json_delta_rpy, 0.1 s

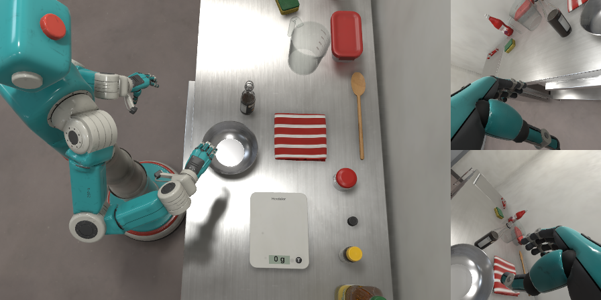R 192 -294 1145, 44 16 -88, 83 30 47, 40, tips 10 6 82, 14 56 83, 3 56 83, -8 56 80, -18 59 72. L 204 -39 1092, 0 0 -100, -100 0 0, 63, tips 10 8 81, 14 -69 82, 3 -70 83, -8 -70 80, -19 -69 68. Camera 35 -562 2162, 20 22 -95, 73 -68 -1

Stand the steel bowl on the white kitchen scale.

{"right": {"position": {"x": 0.2, "y": -0.2, "z": -9.0}}, "left": {"position": {"x": 0.0, "y": -0.2, "z": -8.9}}}
